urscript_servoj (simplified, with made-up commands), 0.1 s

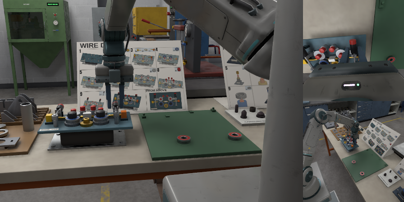R joints -48 51 -37 78 33 61 7, 606 275 100, 1 1 -100, -3 -100 -1, 26. Torso joints 541. Base. Camera -304 320 358, 95 -17 -27, -17 -98 -1
servoj([-0.8441, 0.8953, -0.6488, 1.3698, 0.5762, 1.0573, 0.1285])
rq_move(196)
set_torso([0.541])
set_base([0.000, 0.000, 0.0000])

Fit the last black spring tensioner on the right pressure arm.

servoj([-0.8641, 0.8562, -0.6707, 1.3799, 0.5623, 1.0889, 0.1362])
set_base([0.000, 0.000, 0.0001])
